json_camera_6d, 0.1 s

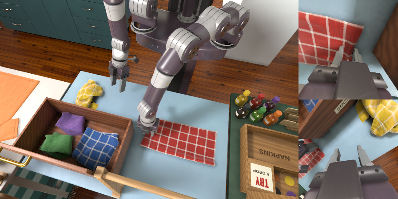R -156 -66 895, -17 76 62, -71 -54 46, 56. L -3 161 902, 2 56 83, -96 -21 17, 32. Base. Camera 1657, 1 -55 -84
{"right": {"position": [-0.156, -0.066, 0.895], "rotation": [-0.686, 0.360, -0.632, -0.707, -0.536, 0.462], "gripper": 0.056}, "left": {"position": [-0.003, 0.161, 0.902], "rotation": [-0.268, 0.800, -0.538, -0.963, -0.211, 0.166], "gripper": 0.032}, "base": [0.000, 0.000, 0.000]}

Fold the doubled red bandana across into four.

{"right": {"position": [-0.156, -0.066, 0.895], "rotation": [-0.686, 0.360, -0.632, -0.707, -0.536, 0.462], "gripper": 0.056}, "left": {"position": [0.005, 0.163, 0.903], "rotation": [-0.268, 0.800, -0.537, -0.963, -0.210, 0.167], "gripper": 0.022}, "base": [0.000, 0.000, 0.000]}
